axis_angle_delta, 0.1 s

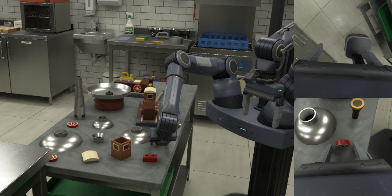R 501 -118 799, -30 -64 -70, -90 43 0, 60. L 422 320 1053, 0 0 -100, 0 -100 0, 110. Base. Camera 1290 960 1441, -53 -79 -31, -84 54 3

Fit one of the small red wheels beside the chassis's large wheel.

right position: 0.0 0.0 0.0; rotation: 0.21 -0.54 -0.81 0.2; gripper: 6.8
left position: 0.0 0.0 0.0; rotation: 0.56 -0.83 -0.04 0.1
